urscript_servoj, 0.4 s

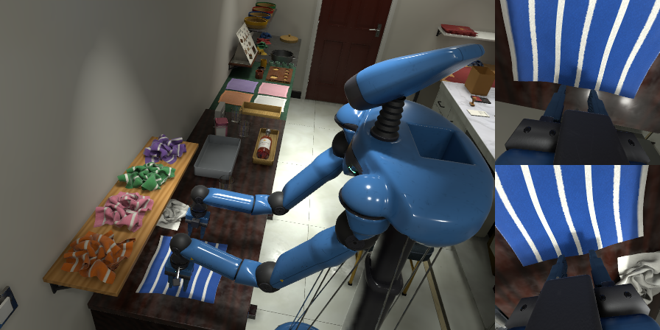R joints -8 30 69 -1 -95 -82, 625 -146 58, 8 0 -100, 100 0 8, 44. L joints -10 29 71 -1 -96 -81, 617 126 58, 7 0 -100, -100 1 -7, 44. Torso joints 790. Base. Camera 301 979 1247, 9 -82 -57, -98 -16 7
servoj([-0.1320, 0.5205, 1.2115, -0.0103, -1.6561, -1.4395]) # right
rq_move(136) # right
servoj([-0.1714, 0.5074, 1.2329, -0.0143, -1.6712, -1.4074]) # left
rq_move(136) # left
set_torso([0.790])
set_base([0.000, 0.000, 0.0000])

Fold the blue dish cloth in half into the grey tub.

servoj([-0.1253, 0.5968, 1.0123, -0.0005, -1.5815, -1.4448]) # right
servoj([-0.1647, 0.5803, 1.0410, -0.0066, -1.5941, -1.4127]) # left
set_base([0.000, 0.000, 0.0002])
